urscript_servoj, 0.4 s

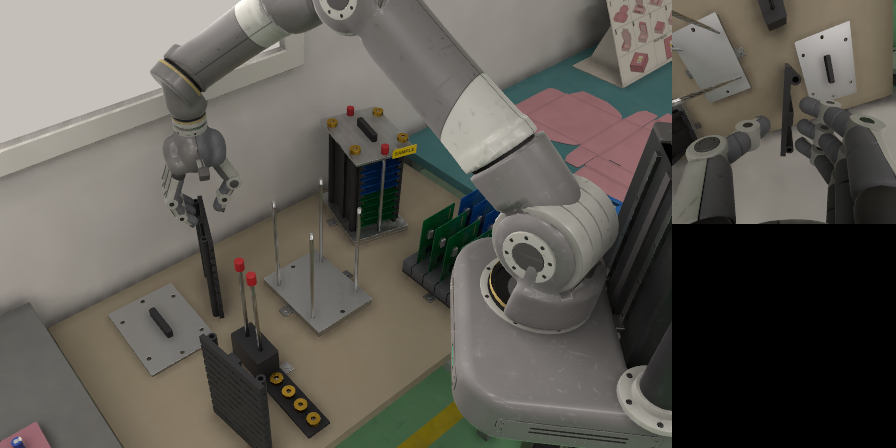R joints 36 50 11 80 -27 60 -63, 626 -315 1018, -1 1 -100, 91 41 -1, 34, tips 0 -30 176, 30 27 178, 0 27 178, -30 27 178. Torso joints 909. Base. Camera 265 623 1826, 8 -75 -66, -99 -12 1
servoj([0.6305, 0.8775, 0.1901, 1.3889, -0.4695, 1.0557, -1.0944])
rq_move(199)
set_thumb([0.000, -0.030, 0.176])
set_index([0.030, 0.027, 0.178])
set_middle([0.000, 0.027, 0.178])
set_ring([-0.030, 0.027, 0.178])
set_torso([0.909])
set_base([0.000, 0.000, 0.0000])

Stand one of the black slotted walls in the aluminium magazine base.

servoj([0.6280, 0.8895, 0.1897, 1.3764, -0.4674, 1.0434, -1.0897])
set_base([0.000, 0.000, -0.0004])
